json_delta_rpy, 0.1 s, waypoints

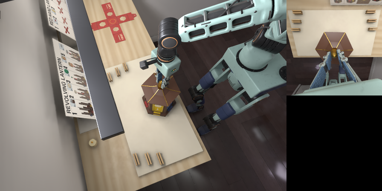R 508 -15 237, 1 0 -100, 26 -97 0, 24. Base. Camera 692 307 893, -12 -40 -91, -94 34 -3

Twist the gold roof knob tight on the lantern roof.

{"arm": {"rotation": {"roll": 0.0, "pitch": 0.0, "yaw": 3.5}, "grip": 0.25}, "base": {"forward": 0.1, "left": 0.0, "turn_left": 0.0}}
